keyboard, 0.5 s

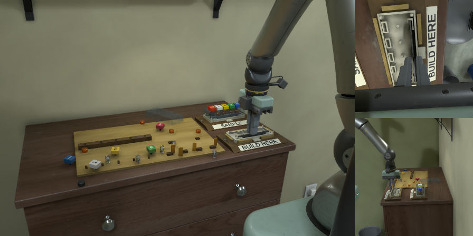R 241 389 855, 1 100 1, 38 0 -93, 7. Base. Camera 433, 1 38 92, 100 -2 0

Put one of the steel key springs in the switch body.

> a74 r17 s16 q27 z16
